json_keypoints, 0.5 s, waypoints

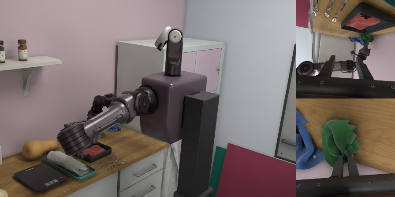R 752 -146 940, 41 -11 -91, -28 93 -24, 10. L 419 131 1054, 40 -85 -34, 91 42 0, 50. Base. Camera -739 1156 1708, 60 -75 -27, -77 -64 6
{"right": {"points": [702.6, -133.6, 1048.2, 756.1, -160.6, 943.2, 747.6, -132.3, 935.9]}, "left": {"points": [371.1, 233.5, 1095.1, 450.2, 145.9, 1054.0, 386.9, 116.6, 1054.0]}, "base": [0.0, 0.0, 0.000]}

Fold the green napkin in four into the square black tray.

{"right": {"points": [702.1, -133.3, 1047.7, 754.7, -156.3, 941.8, 748.5, -135.9, 936.5]}, "left": {"points": [370.5, 233.3, 1095.3, 449.5, 145.7, 1054.2, 386.2, 116.3, 1054.2]}, "base": [-0.1, 0.4, 0.001]}
